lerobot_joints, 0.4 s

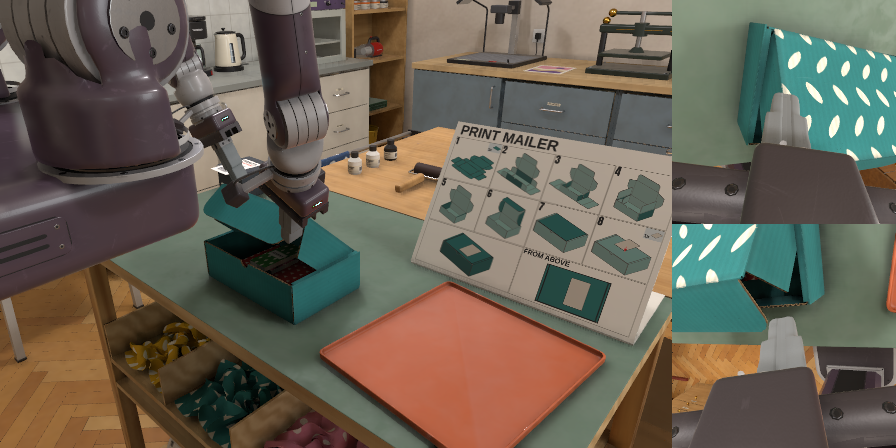R joints -9 1 83 87 120 23 -105, 358 -65 182, 27 38 -88, -1 -92 -40, 0. L joints 15 43 30 91 66 27 -76, 473 208 184, 19 -37 -91, -1 -93 38, 0. Torso joints 880. Base. Camera -140 -610 524, 67 61 -41, 67 -74 -2
{"right_j1.pos": -9.2, "right_j2.pos": 1.4, "right_j3.pos": 83.4, "right_j4.pos": 86.5, "right_j5.pos": 119.6, "right_j6.pos": 22.6, "right_j7.pos": -105.2, "right_grip.pos": 0, "left_j1.pos": 15.3, "left_j2.pos": 42.6, "left_j3.pos": 29.6, "left_j4.pos": 90.6, "left_j5.pos": 65.9, "left_j6.pos": 26.6, "left_j7.pos": -75.7, "left_grip.pos": 0, "t1.pos": 880.4, "forward.pos": 0.0, "left.pos": 0.0, "turn_left.pos": 0.0}

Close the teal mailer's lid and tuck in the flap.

{"right_j1.pos": -27.4, "right_j2.pos": 15.3, "right_j3.pos": 58.2, "right_j4.pos": 96.0, "right_j5.pos": 114.8, "right_j6.pos": 14.2, "right_j7.pos": -84.7, "right_grip.pos": 0, "left_j1.pos": -0.1, "left_j2.pos": 45.4, "left_j3.pos": 20.6, "left_j4.pos": 88.3, "left_j5.pos": 33.7, "left_j6.pos": 28.6, "left_j7.pos": -30.8, "left_grip.pos": 0, "t1.pos": 883.4, "forward.pos": 0.0, "left.pos": -0.1, "turn_left.pos": 0.0}
